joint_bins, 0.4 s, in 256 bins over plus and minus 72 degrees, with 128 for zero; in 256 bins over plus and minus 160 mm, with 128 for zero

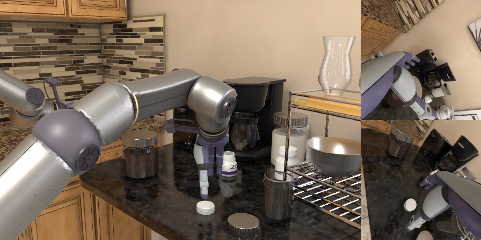R joints -28 54 42 3 61 -36, 631 53 81, 1 1 -100, 51 86 1, 106, tips 17 -11 136, 28 114 137, 5 115 138, -18 115 134. L joints 5 -5 130 16 -31 67, 507 379 204, 90 -43 -3, -41 -88 25, 106, tips 16 26 127, 30 -129 129, 6 -130 129, -19 -130 125. Camera 253 -624 413, 41 88 -23, 91 -42 0

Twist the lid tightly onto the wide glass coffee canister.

128 128 128 128 128 128 255 128 128 128 128 128 128 128 128 128 128 128 128 111 137 138 171 90 97 255 128 128 128 128 128 128 128 128 128 128 128 128
